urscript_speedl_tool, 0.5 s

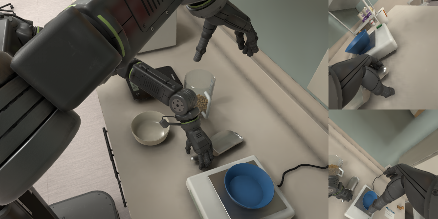R 109 283 419, 0 100 0, 94 0 34, 81, tips 13 -10 103, 18 89 104, 3 90 105, -11 90 102, -24 88 86. L 98 724 456, -1 100 -4, -57 3 82, 57, tips 13 -5 105, 18 -74 106, 3 -75 105, -10 -75 102, -23 -76 91. Camera 737, 0 73 68, 100 1 0

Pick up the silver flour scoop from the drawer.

speedl(in_tool([0.000, 0.000, 0.000, 0.00, 0.00, 0.00]), a=5) # right
rq_move(0) # right
set_thumb([0.000, 0.000, 0.000]) # right
set_index([0.000, 0.000, 0.000]) # right
set_middle([0.000, 0.000, 0.000]) # right
set_ring([0.000, 0.000, 0.000]) # right
set_little([0.000, 0.000, 0.000]) # right
speedl(in_tool([0.001, 0.001, -0.009, 0.00, 0.00, 0.00]), a=5) # left
rq_move(75) # left
set_thumb([0.000, 0.000, 0.000]) # left
set_index([0.000, 0.000, 0.000]) # left
set_middle([0.000, 0.000, 0.000]) # left
set_ring([0.000, 0.000, 0.000]) # left
set_little([0.000, 0.000, 0.000]) # left
